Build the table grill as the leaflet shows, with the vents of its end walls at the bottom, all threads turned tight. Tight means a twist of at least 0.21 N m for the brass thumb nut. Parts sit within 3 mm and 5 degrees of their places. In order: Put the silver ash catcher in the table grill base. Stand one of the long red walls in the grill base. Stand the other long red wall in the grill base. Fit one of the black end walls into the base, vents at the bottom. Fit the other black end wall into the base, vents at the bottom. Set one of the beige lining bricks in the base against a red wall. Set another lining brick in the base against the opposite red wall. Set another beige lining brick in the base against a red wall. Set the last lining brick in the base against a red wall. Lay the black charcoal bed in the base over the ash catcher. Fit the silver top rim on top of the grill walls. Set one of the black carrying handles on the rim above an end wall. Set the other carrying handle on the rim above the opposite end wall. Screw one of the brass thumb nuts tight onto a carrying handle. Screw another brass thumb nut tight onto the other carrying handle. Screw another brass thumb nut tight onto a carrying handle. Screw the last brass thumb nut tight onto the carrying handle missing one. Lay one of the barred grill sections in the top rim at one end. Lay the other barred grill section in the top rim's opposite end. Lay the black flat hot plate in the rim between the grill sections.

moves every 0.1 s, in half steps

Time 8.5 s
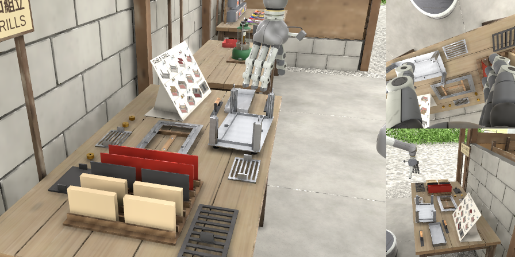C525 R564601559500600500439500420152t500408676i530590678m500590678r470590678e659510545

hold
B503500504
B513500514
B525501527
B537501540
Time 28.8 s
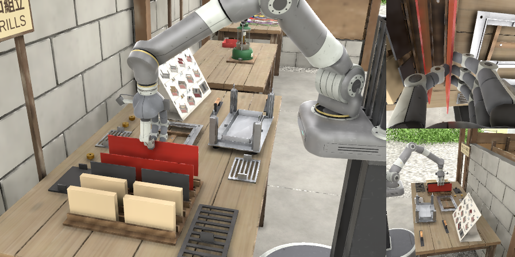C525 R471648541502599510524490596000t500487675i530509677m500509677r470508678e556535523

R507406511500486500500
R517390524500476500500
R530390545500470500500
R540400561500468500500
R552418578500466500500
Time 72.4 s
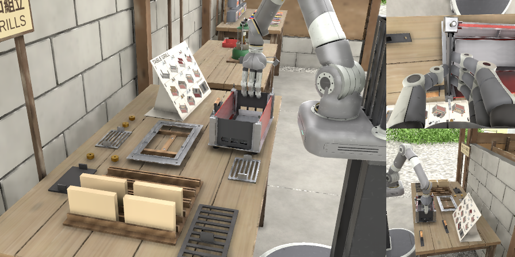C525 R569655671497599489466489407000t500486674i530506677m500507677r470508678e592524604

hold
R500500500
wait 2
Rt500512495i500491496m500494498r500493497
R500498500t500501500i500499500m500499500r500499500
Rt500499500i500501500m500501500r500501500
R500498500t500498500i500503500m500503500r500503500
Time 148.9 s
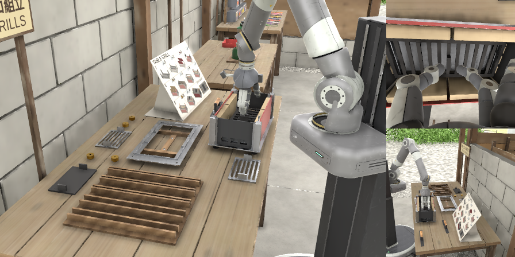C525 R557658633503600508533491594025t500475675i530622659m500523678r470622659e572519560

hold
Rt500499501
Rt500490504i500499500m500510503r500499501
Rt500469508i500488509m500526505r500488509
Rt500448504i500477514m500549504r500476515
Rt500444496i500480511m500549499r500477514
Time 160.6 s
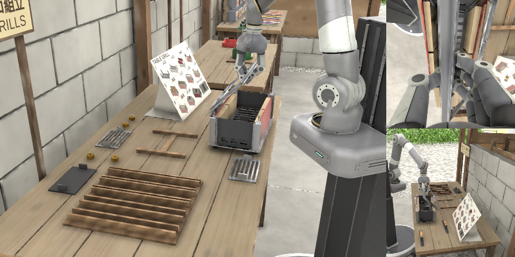C525 R560626631495600501406495533000t500497672i530497673m500512680r470497674e594509550

R560556478
R554558481
R544556484r500494497
R533552488
R517530492
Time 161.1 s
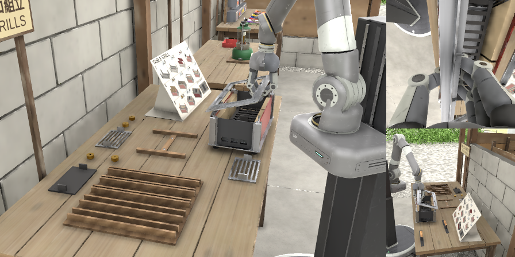C525 R571642628496600501406495533000t500497672i530496673m500512680r470495673e594510553

R506506497r500495498
hold
hold
R508512497t500518489m500477490
R511524494
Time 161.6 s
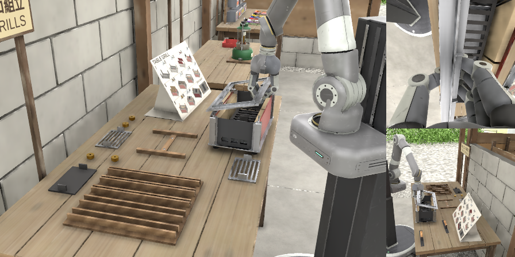C525 R572645627496600501406495533000t500497672i530495673m500512680r470495673e594510554

R513522494
R515514494i500498499
R519506491
R519502493
R512498496
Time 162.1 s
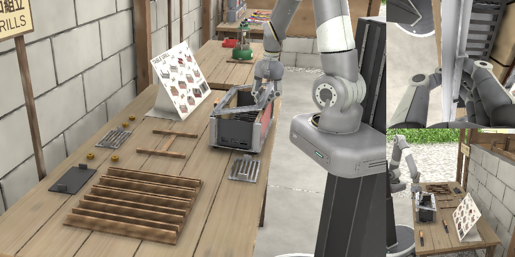C525 R575648626496600501405496532000t500498671i530497673m500513680r470497675e593511555

Ri500496498
hold
Rr500492496
R508498497t500517490m500479491r500493496
Rt500506495i500504500m500487493r500502499
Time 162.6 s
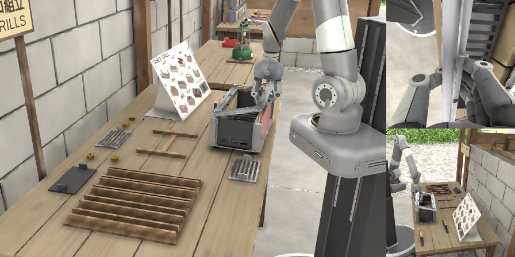C525 R575649626497600501405497532000t500498671i530498674m500513680r470498674e593511555

R506496497t500484502i500522504m500505497r500516502
Rt500471504i500529504m500513498r500531503
Rt500472505m500512499r500527503
R500496500t500473502i500519501m500514500r500522500
R502498500t500487501i500510500m500510500r500511500
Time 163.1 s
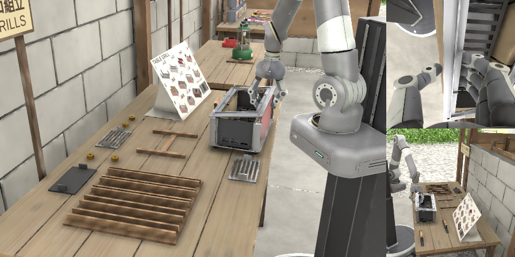C525 R576648626496600501406496533038t500466676i530530678m500527678r470532678e593511555

R506502497t500495500i500505500r500504500
R506502497t500501500r500499500
R508502497t500502500
R510502497
R512502496
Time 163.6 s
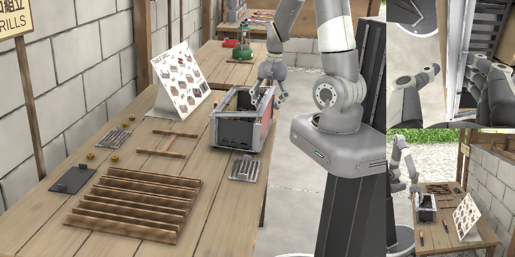C525 R579649625496600501406496533044t500465676i530533678m500532678r470533678e594511555

R512502496
R509502495
R509502495
R510502497
R510502497
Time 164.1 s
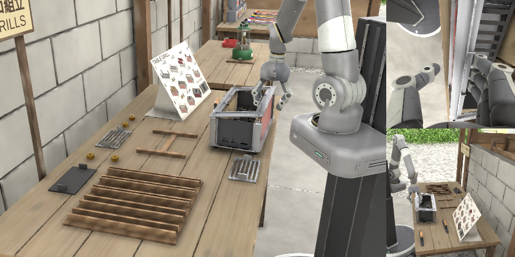C525 R581650624496600501406496533046t500465676i530534678m500534678r470534678e595510554

R508500497r500498500
Ri500497500r500497500
R498494500m500497500
R492496503i500496499m500496499r500496500
R487496506i500496499m500496499r500496499
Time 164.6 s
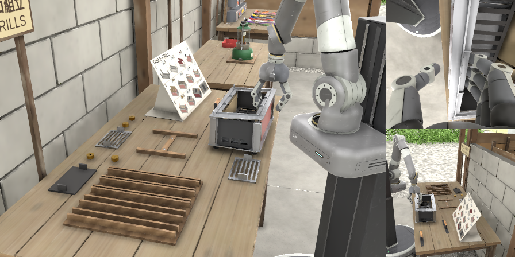C525 R580650624497600501406497533046t500465676i530534679m500534679r470534679e594511555

R485494506m500496499r500496499
R484494504i500496499m500496499r500496499
R486496504i500496499m500496499r500496499e506500501
Ri500500499m500499500r500499500
Ri500502500m500501500r500501500
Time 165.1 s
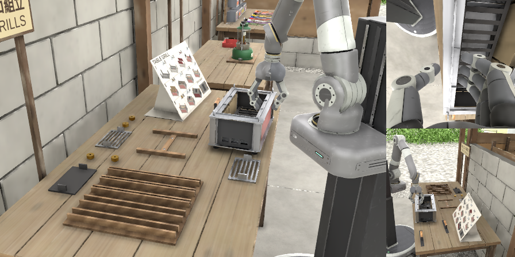C525 R577650626496600501406496533042t500465676i530531677m500531678r470531678e594511556

Rm500502500r500502500
hold
R500496500t500496500i500505500m500505500r500505500
R500476500
R497452504t500497500
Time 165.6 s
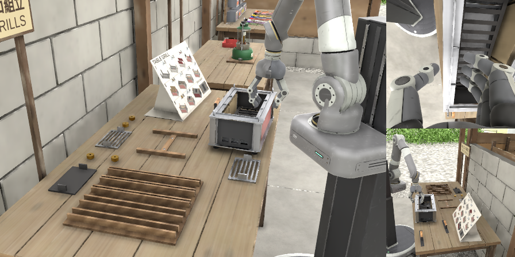C525 R576646626496600501406496533050t500462676i530536678m500535678r470535678e595511555

R488434520
R477430541500498500500
R464452565500498500500
R454476583500498502500
R449494591500498502500
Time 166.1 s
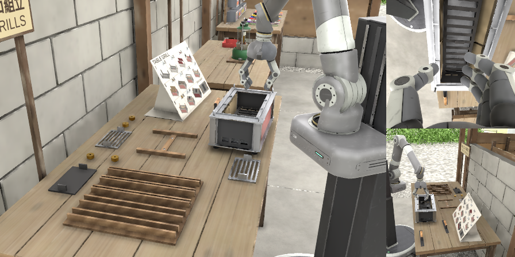C525 R568633642495600502405495531051t500462676i530537678m500536678r470536678e593512557

R451502591500498502500
R451506591502498502500
R451506591502498504500
R449506589502496504500
R451506589
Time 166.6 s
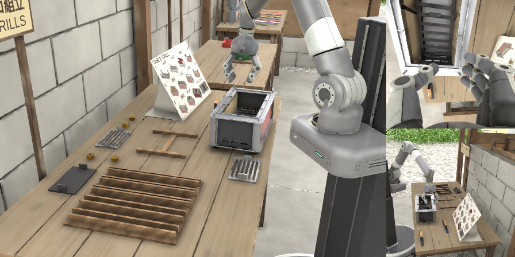C525 R554634666493600501405493529051t500462676i530537678m500536678r470536678e581523576

R451510591502498504500
R451514591502498504500
R453522589502498504500
R452532585502496504500
R458546580
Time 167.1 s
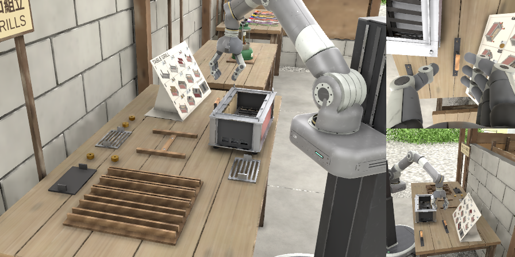C525 R540640690491600501404491527051t500462676i530537678m500536678r470536678e573543596

R461558574504498503500
R469574560
R477582543502498504500
R487578526
R496560513
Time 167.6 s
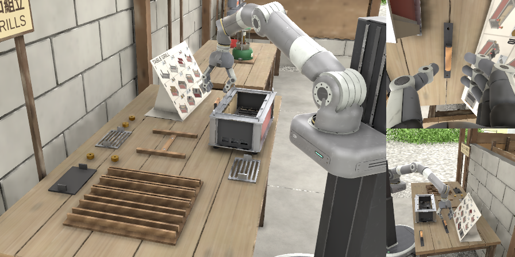C525 R533660703490599502404490525051t500462676i530537678m500536678r470536678e570566610

R499532504
R500510500
hold
hold
R500516500t500504500i500497500m500496500r500496500
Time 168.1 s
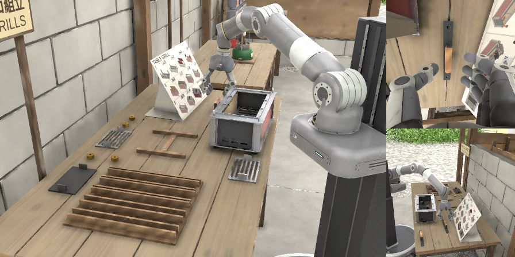C525 R533663703489599503404489525051t500462676i530537678m500536678r470536678e569567610

R500534500t500512500i500489500m500489500r500488500
R500546500502498500500t500512500i500489500m500489500
R500546500t500512500i500489500m500489500r500488500
R500538498500500500500t500512500i500489500m500489500r500488500
R500526500t500511500i500489500m500489500r500489500
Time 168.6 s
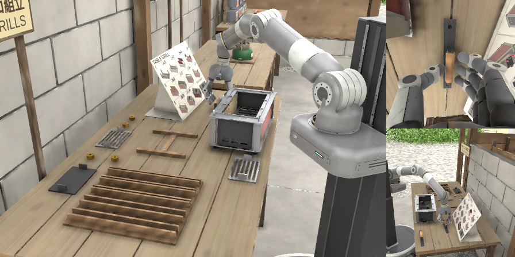C525 R533674703489599503404489525019t500478676i530521678m500520678r470519678e569572612

Rt500505500i500496500m500495500r500495500
R500504500t500499500i500495500m500499500r500500499
Rt500507497i500498499m500497499r500496498
Rt500518493i500493498m500492497r500490497
Rt500527487i500489495m500487495r500486495
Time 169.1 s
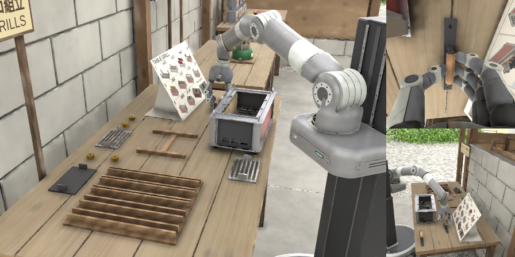C525 R533675703489599503404489524014t500480676i530518678m500517678r470517678e569573612

Rt500529485i500486494m500485494r500484494
Rt500527486
Rt500526487
Rt500527487i500485494m500484494
Rr500483494
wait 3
R500474500
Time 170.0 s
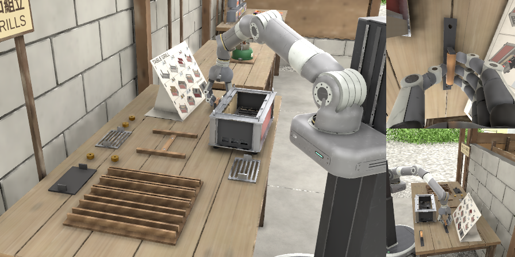C525 R533675703489599503404489524012t500482675i530518678m500517678r470517678e569573612

R502446498
R504412498
R505390495
R509378491
R516380486500496500500t500526488
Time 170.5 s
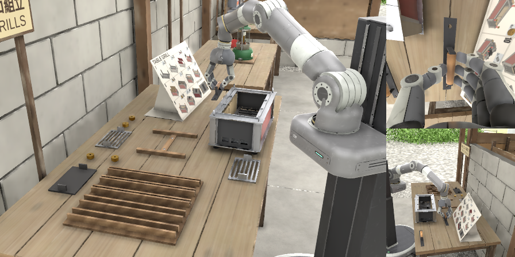C525 R535652702489599503404489524012t500482675i530518678m500517678r470517678e571560608

R524394481500482500500
R529412478498466500500
R531432474498454500500
R533446472500446498500
R536462469500444498500
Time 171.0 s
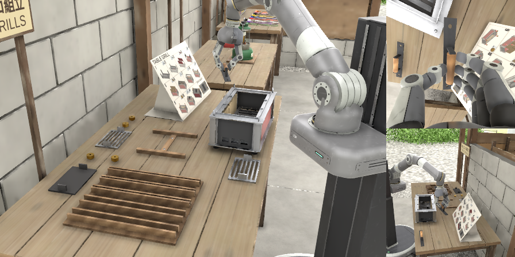C525 R542629696489599500401489491012t500481675i530518678m500517678r470517678e578546602

R538476467498446500500
R540488467498446500500
R540492467500444500500t500525489i500486495m500485494r500484494
R540496465500444498500
R542500464498446498500
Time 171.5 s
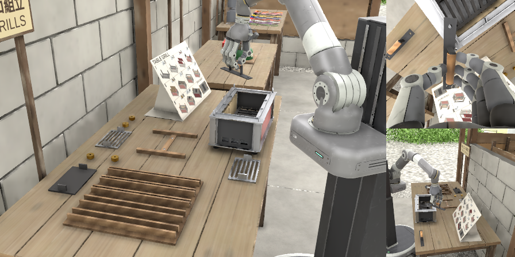C525 R553626686490599495420489442012t500481675i530518678m500517678r470517678e586537597

R542502464498446500500
R544500462500446500500
R547502458500446500500
R551508455500448498500
R544518462498462498500
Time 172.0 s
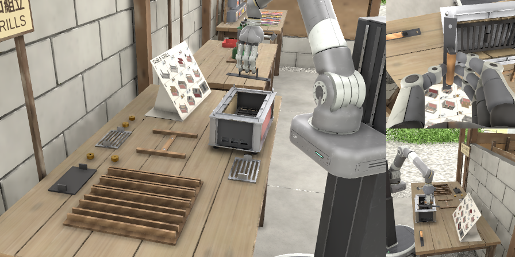C525 R566628675495599491459489409012t500481675i530518678m500517678r470517678e594529590

R529524472498478500500t500524489m500486494r500485494
R516518486
hold
hold
hold
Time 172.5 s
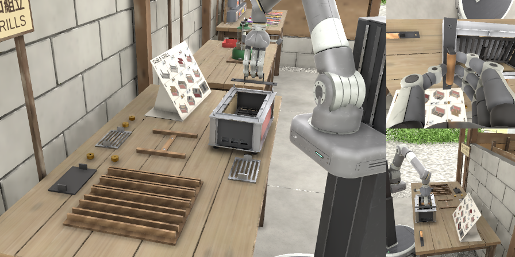C525 R570631671496599489468489406012t500481675i530518678m500517678r470517678e596528589

hold
hold
R500510502494498501500e515514520
R501518504488496504500e531526536
R503524506e526522531
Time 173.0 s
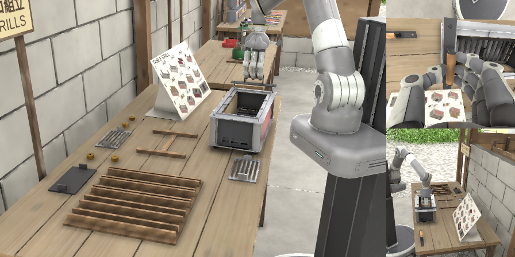C525 R570634672495599484470483406012t500481675i530518678m500517678r470517678e599531593

R500526502496500502500e510512517
R498528498
R500530500
R504524498
hold
